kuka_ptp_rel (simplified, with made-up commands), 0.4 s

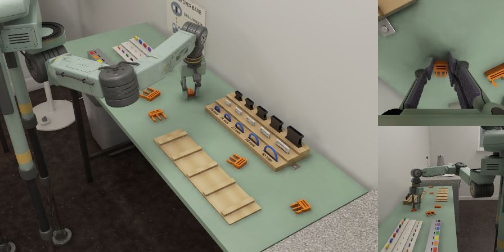R joints 63 100 -87 110 -73 82 140, 689 -16 24, 1 17 -99, -100 5 0, 28. Torso joints 581. Base. Camera 335 -1340 901, 20 77 -60, 97 -25 0

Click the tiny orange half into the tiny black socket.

PTP_REL {A1 -0.21, A2 0.69, A3 1.35, A4 -0.79, A5 1.45, A6 1.47, A7 -2.70}
GRIP(20.1)
